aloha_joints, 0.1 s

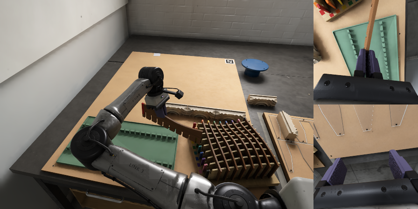R joints 81 76 -68 128 97 -102 52, 379 -360 220, 0 0 -100, 0 -100 0, 94. L joints 89 79 -77 102 -71 101 -86, 427 452 235, -12 -27 -96, -92 39 0, 6. Torso joints 243. Camera -130 357 756, 75 16 -64, 20 -98 -1
[1.551, 1.377, -1.346, 1.783, -1.231, 1.765, -1.506, 0.06, 1.408, 1.326, -1.179, 2.230, 1.684, -1.780, 0.907, 1.00, 0.243]

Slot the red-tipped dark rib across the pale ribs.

[1.597, 1.244, -1.392, 1.833, -1.207, 1.790, -1.628, 0.00, 1.416, 1.325, -1.175, 2.228, 1.692, -1.787, 0.908, 1.00, 0.240]
